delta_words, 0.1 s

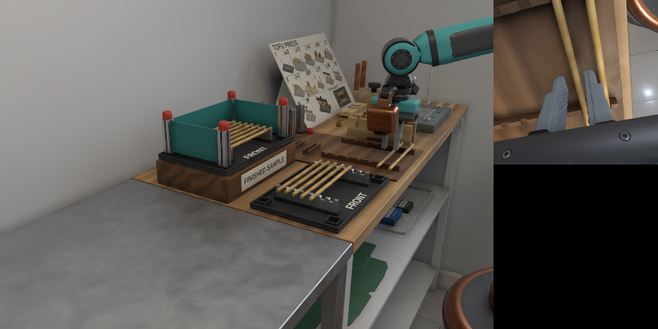R 366 387 1129, 0 100 0, 83 0 -55, 20. Base. Camera 439, 0 36 93, 100 1 0

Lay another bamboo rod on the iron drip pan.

R down 6 B500500500
